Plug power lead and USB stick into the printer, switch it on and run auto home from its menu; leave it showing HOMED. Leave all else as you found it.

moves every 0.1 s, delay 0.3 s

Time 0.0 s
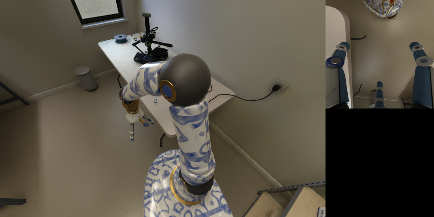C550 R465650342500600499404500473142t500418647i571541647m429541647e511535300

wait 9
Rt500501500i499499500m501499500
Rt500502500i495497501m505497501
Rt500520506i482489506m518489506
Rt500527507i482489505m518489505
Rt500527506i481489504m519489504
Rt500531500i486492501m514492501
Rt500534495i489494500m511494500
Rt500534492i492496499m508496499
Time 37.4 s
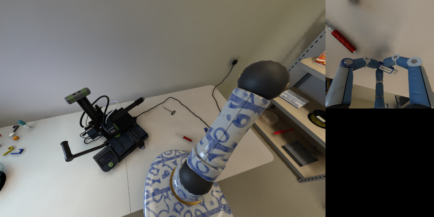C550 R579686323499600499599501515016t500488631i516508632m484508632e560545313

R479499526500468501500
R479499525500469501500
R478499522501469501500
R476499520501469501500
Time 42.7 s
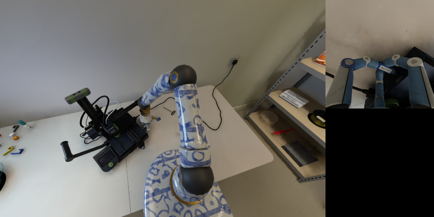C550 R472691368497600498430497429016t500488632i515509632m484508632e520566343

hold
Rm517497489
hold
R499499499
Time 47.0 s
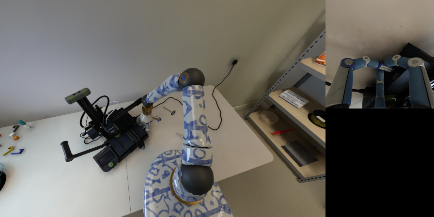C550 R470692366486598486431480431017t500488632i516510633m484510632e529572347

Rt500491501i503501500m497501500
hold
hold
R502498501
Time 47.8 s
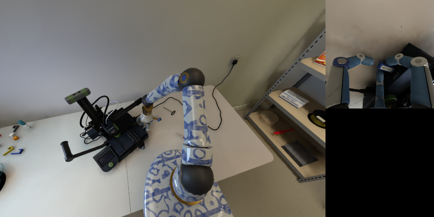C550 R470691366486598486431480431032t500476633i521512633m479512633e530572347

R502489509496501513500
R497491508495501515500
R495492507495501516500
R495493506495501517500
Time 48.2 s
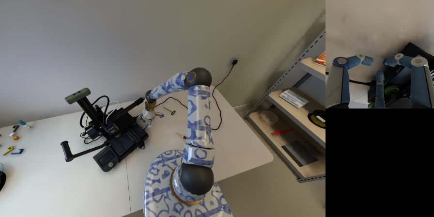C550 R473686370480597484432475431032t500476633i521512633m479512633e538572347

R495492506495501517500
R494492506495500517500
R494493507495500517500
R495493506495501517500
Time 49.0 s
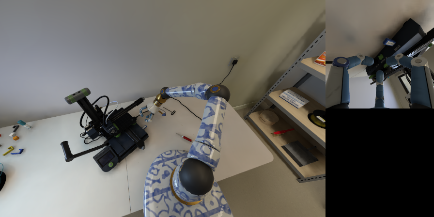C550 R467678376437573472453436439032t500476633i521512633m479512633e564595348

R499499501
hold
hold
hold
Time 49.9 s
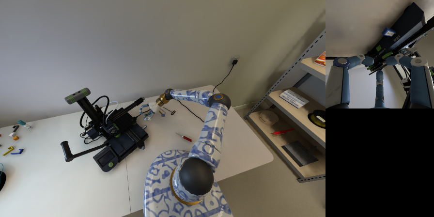C550 R465675378425559470464426444032t500477633i521512633m479512633e569606348

hold
Rt500504497i496498499
Rt500496503i495497496m503498496
Rt500483511i497496485m505497485
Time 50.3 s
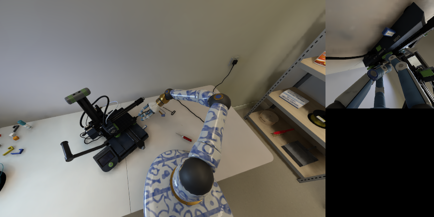C550 R465675378425559470464426444032t500527635i517514656m481511655e569606348

Rt500476513i501497467m502499467
Rt500473512i505499460m497502460
Rt500481508i507503471m493505472
Rt500485507i502504482m497505482
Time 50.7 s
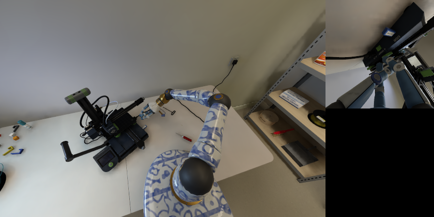C550 R465675378425559470464426444018t500526636i508509650m489506650e569606348

Rt500495502i504503497
Rt500498500i502501497m498502497
R499500500
R496505500t500499500
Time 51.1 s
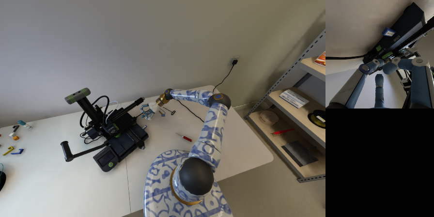C550 R465675378425559470464426444008t500502646i515508611m485508611e569606348

R493512501500499500500
R488521502
R483527502500499500500
R481524499500499500500
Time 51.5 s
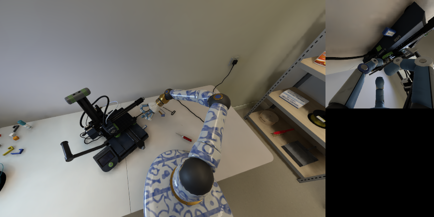C550 R465676378425559470464426444010t500500646i516509609m483510608e568607348

R481516496
R484507494
R488502494
R493500494
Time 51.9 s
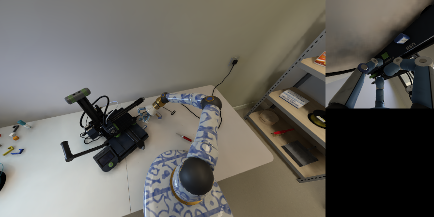C550 R459685379425559468465425443010t500500647i516509608m483510608e562614351

R494499495
R495499495
R495500494
R497500496
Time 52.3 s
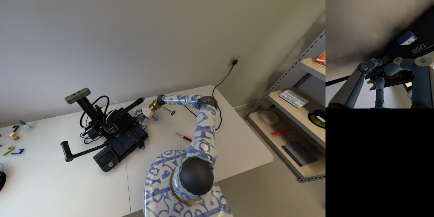C550 R453688376425559468465425443010t500500647i516509608m483510608e558615353

Rt500502499
hold
Rt500503499
hold
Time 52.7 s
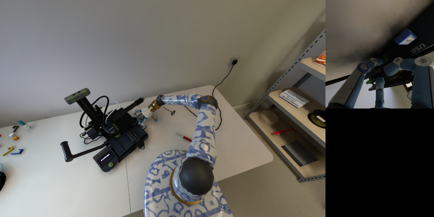C550 R451688375425559469465426443011t500498647i516509608m483510608e558614353

R502501500t500504499
R508500504
R519498510500500499500
R529496513499501496500t500499500
R532491508498504492500
R530486501497507487500
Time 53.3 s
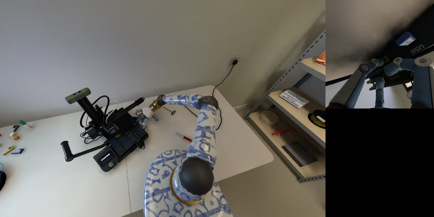C550 R454688377426559468465426443011t500502646i516509608m483510608e559615352

R528483497497508485500t500499500
R527482495498509484500
R528482494498509484500
R527482494498509485500
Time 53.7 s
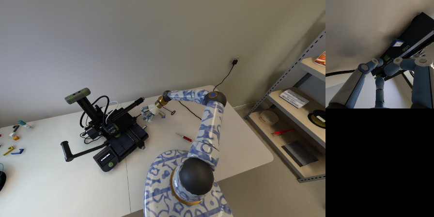C550 R468684379433568472450430449010t500501646i516509608m483510608e564605350

R526483495498510485500
R525483495499510486500
R520487495500508489500
R513491497500505492500
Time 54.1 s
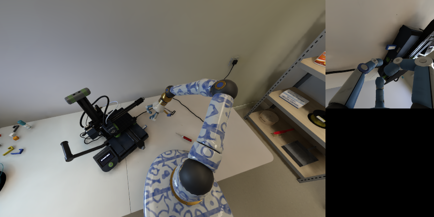C550 R480677377446582479429443459010t500500646i516509608m483510608e564583344

R507496499e498493496
hold
hold
hold
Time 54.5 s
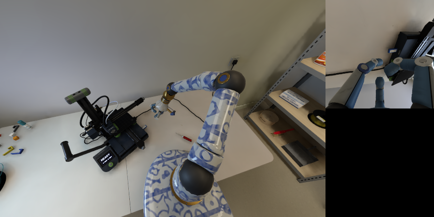C550 R488672375457589484417454468010t500500646i516509608m483510608e561569338

Ri500500501
Rt500488505i503502511m497501511
Rt500463509i517510531m483510531
R500499500t500442506i540523537m460523538
Rt500438497i548528525m452527525
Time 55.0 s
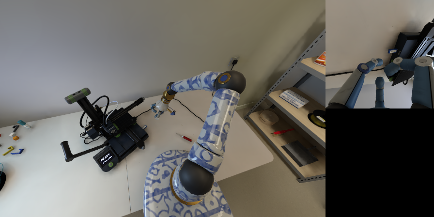C550 R488672375457589484417454468010t500500646i516509608m483510608e561569337

Ri534520508m467519508
R500500500t500475492i518511498m482510498
hold
hold
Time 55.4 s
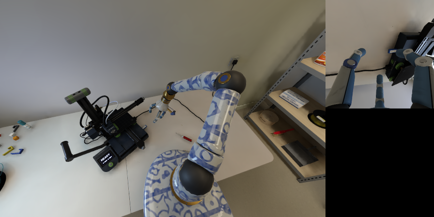C550 R488672375457589484417454468083t500453655i544525646m456526646e561569337

R500497494499504497500t500503499i498499499m502499499
R500495488499508495500t500509500i493496500m507496500
R500492481500511493500t500514500i490494500m510494500
R500489476500513491500t500511500i490494500m510494500
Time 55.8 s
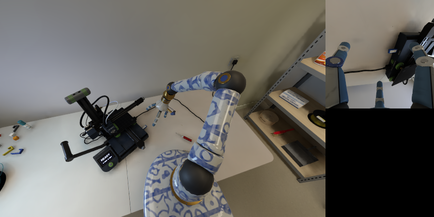C550 R488672375457589484417454468142t500419647i570541647m430540647e561569337

R500488474499515490500t500507500i490494500m510495500
R500489474499516490500t500504500i490494500m510495500
R499489475500516491500t500504500i490494500m510494500
R498489474501516492500t500505500i490494500m510494500
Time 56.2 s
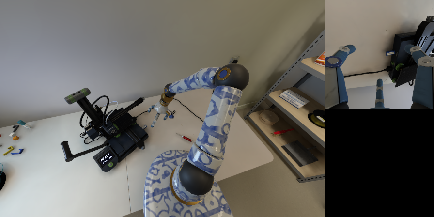C550 R489669368465593489409463482122t500432647i560535647m440534647e555557331

R496490474501516492500t500507500i490494500m510494500
R492491473500516493500t500509500i490494500m510494500
R488492472499517494500t500509500i490494500m510494500
R484492472499517495500t500509500i490494500m510494500
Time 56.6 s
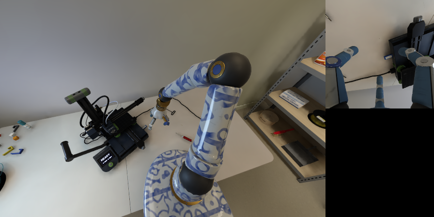C550 R489664357476597497403477506099t500438647i548528647m452528647e542543319

R480493471499517496500t500508500i490494500m511494500
R477494471499517497500t500510500i491495500m510494500
R474494471498517497500t500512500i495497500m505497500
R471495470498518498500t500512500i496498500m503498500
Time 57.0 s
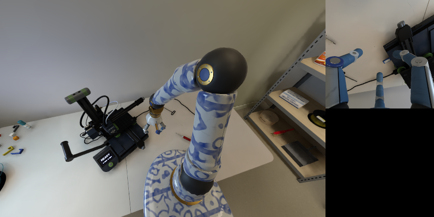C550 R484661345486599502406486530073t500449647i536521647m464521647e530536306

R470496470498518499500t500506500i498499500m502499500
R469496470498518499500t500507498i489494496m511494496
R469496470499519499500t500503500i499500500m501500500
R468497470499519500500t500504499i497498499m503498499
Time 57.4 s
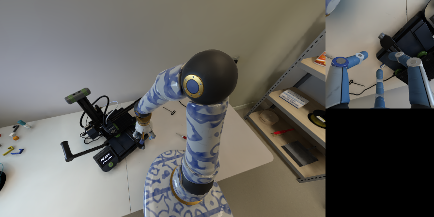C550 R473658332491600504417491555051t500463647i528516647m472516647e521533298

R470499470499518502500t500502501i505502502m495503502
R470500471500518503500m497502501
R469501470501518503500i503502501
R469503470501518504500
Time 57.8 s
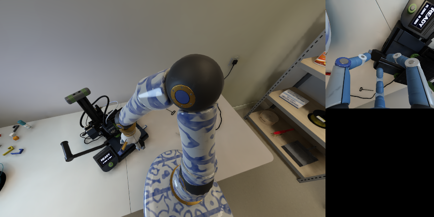C550 R460657319495600505435493576041t500468646i523513646m477513646e513533295

R471504472501518506500
R472504473502518507500
R473507475502517507500
R474511479502516508500
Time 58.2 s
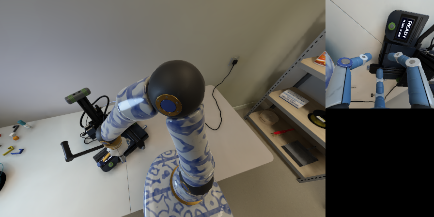C550 R447657306492599508458489590044t500470647i526515647m474515647e506534292

R480518489504515510500
R486523496505513511500
R491521499504509509500
R496515502503506506500
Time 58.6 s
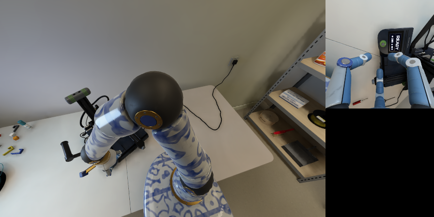C550 R435661296485598514483483597044t500470647i526515647m474515647e496537287

R499508503
hold
hold
hold
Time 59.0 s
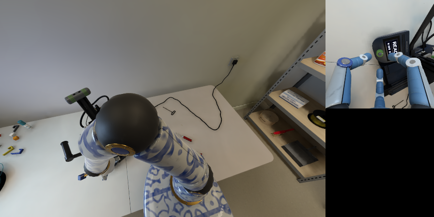C550 R430669295477595522499477597044t500470647i526515647m474515647e487540278

R500505501
R499510503
R498516505e486509496
R499519507e482512492
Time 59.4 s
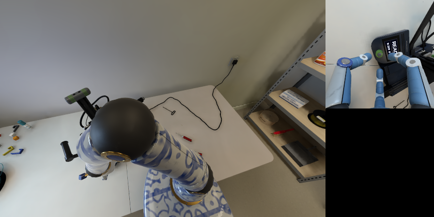C550 R430670296476594524501476597044t500470647i526515647m474515647e486541277

R498517506
R497512504
R498509503
R499507502
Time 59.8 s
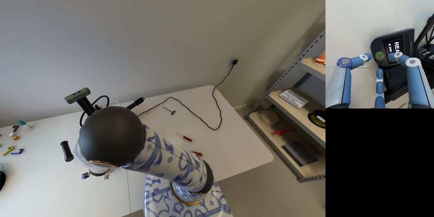C550 R429676298476594524501476597044t500470647i526515647m474515647e480544275

R499504501
hold
hold
R500499500
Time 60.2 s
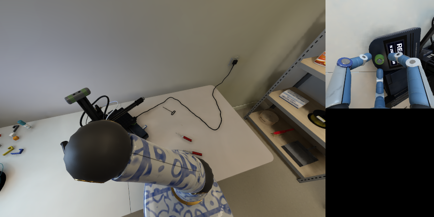C550 R428681299476594524501476597044t500470647i526515647m474515647e475548271

Rt500512500i492495500m509495500
Rt500515500i493496502m507496502
Ri493496502m507495502
Rt500506499i491495499m509494499
Rt500508497i490494498m509495498
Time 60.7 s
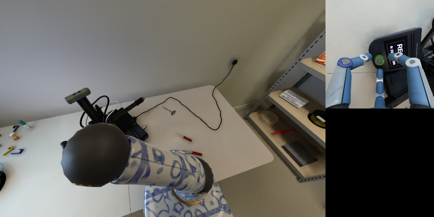C550 R428681299476594524501476597040t500473647i525514647m476514647e475549271

Rt500511496i491495498m507496498
Rt500514494i488493496m509496497
Rt500516493i487492495m513493495
Rt500517492
